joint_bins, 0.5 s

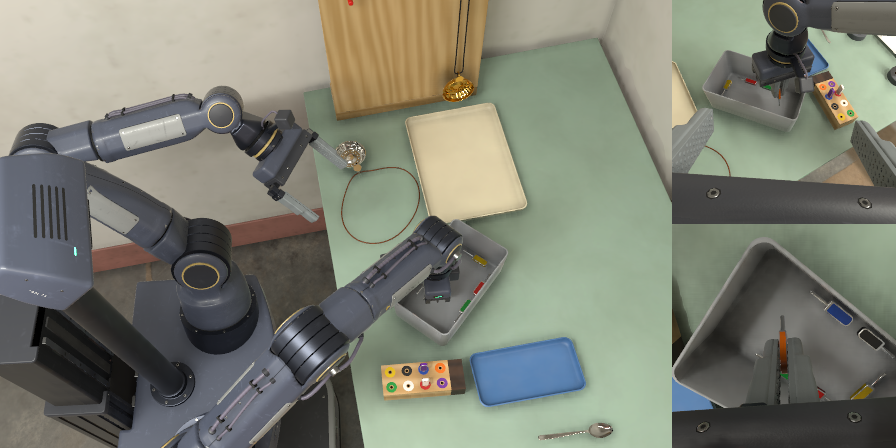R joints -42 66 -4 57 -12 70 43, 499 153 875, 0 0 -100, -3 100 0, 6. L joints 6 -38 -4 122 15 54 133, 313 250 1137, 69 -37 -62, -44 -90 5, 110. Torso joints 454. Camera 414 -386 2193, -7 47 -88, 100 -3 -9

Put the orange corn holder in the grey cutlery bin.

130 139 124 137 124 103 131 16 128 128 128 128 128 128 128 255 128
